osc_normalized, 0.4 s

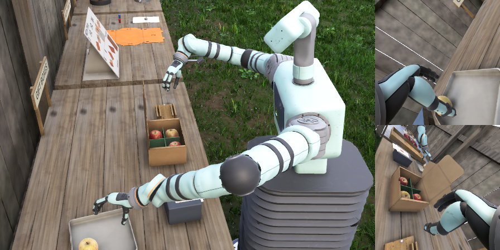R 489 -370 181, 15 21 -97, 55 79 26, 40, tips 13 13 104, 17 66 106, 3 66 105. L 637 299 108, 37 4 -93, -91 21 -35, 73, tips 13 4 105, 18 -82 106, 3 -82 105. Base. Camera 399 1135 1008, 1 -83 -56, -100 -2 1

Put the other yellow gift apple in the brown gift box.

[0.000, 0.000, 0.000, 0.000, 0.000, 0.000, 0.00, 0.000, 0.000, 0.000, 0.000, 0.000, 0.000, 0.000, 0.000, 0.000, 0.228, 0.298, -0.047, 0.003, -0.036, 0.096, -0.81, 0.000, 0.000, 0.000, 0.000, 0.000, 0.000, 0.000, 0.000, 0.000, 0.000, 0.000, 0.000]
